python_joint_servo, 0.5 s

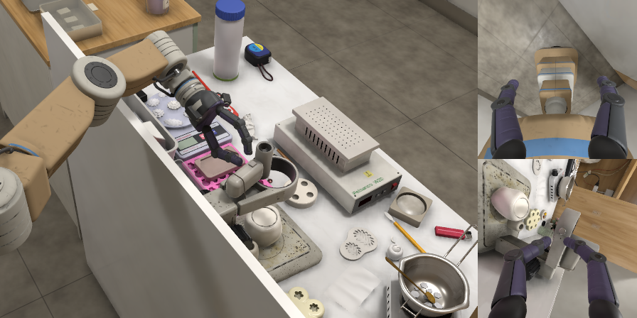R joints 91 1 117 30 44 93 -44, 418 -561 213, -56 -76 -33, 2 -42 91, 19, tips 0 -18 146, 0 18 147. L joints 129 -12 -93 92 -77 36 -72, 283 -22 261, 0 0 -100, 0 -100 0, 126, tips 0 75 146, 0 -74 147. Torso joints 445. Camera -405 -643 1010, 71 7 -70, 17 -98 7
right.servo_j([1.588, 0.014, 2.041, 0.527, 0.776, 1.627, -0.776])
right.gripper.move(0.019)
right.move_thumb(0.000, -0.018, 0.146)
right.move_index(0.000, 0.018, 0.147)
left.servo_j([2.259, -0.213, -1.618, 1.607, -1.339, 0.625, -1.262])
left.gripper.move(0.126)
left.move_thumb(0.000, 0.075, 0.146)
left.move_index(0.000, -0.074, 0.147)
torso.move(0.445)

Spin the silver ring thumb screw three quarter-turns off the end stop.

right.servo_j([1.558, 0.002, 1.935, 0.532, 0.813, 1.539, -0.799])
right.gripper.move(0.020)
left.servo_j([2.260, -0.213, -1.618, 1.607, -1.339, 0.626, -1.263])
